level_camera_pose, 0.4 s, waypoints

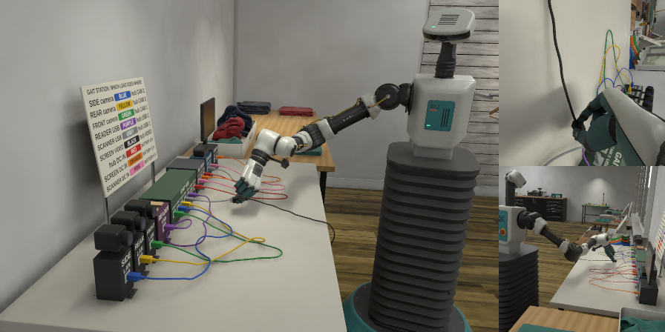R -25 482 1231, -61 78 13, 12 26 -96, 0, tips 15 35 123, 16 55 125, 7 44 67, -10 40 59, -21 40 53. Base. Camera 1325, 1 28 96, 100 -2 0
R494620558439578513512526404000t500500500i500500500m500500500r500500500l500500500 B500500500

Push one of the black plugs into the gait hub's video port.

R493617556441576529540558429000t504529487i506471484m500500496r499502497l500501498
